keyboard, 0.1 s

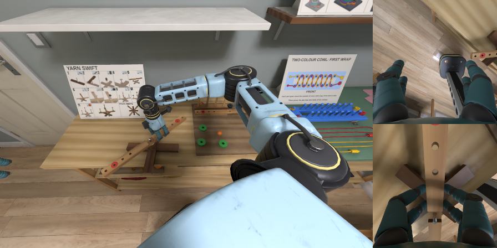R -132 501 346, 0 100 0, 70 0 -71, 27, tips 19 -21 131, 19 22 131, -19 22 131, -19 -22 131. L -497 302 69, 0 100 0, 80 0 60, 112, tips 19 66 131, 19 -66 131, -19 -66 131, -19 66 131. Base. Head -37 51. Camera 584, 0 77 63, 100 0 0

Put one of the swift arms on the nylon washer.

R> z8 thumb 0 -2 0 index 0 3 0 middle 0 3 0 ring 0 -2 0
